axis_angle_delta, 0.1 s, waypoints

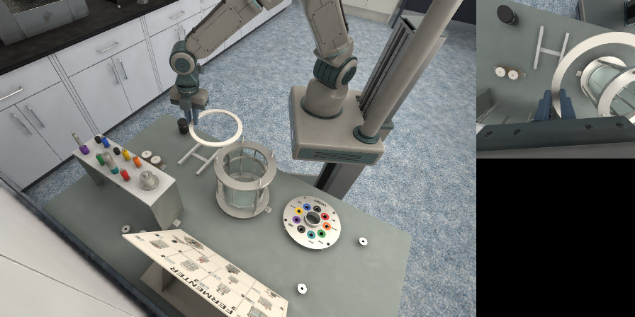R 530 186 277, 1 0 -100, -99 15 -1, 13. Base. Camera 338 800 840, 3 -64 -77, -100 -9 3

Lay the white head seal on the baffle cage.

position: -4.8 5.8 0.6; rotation: -0.01 0.02 1.00 11.0; gripper: 0.0
base: 0.0 0.0 0.0
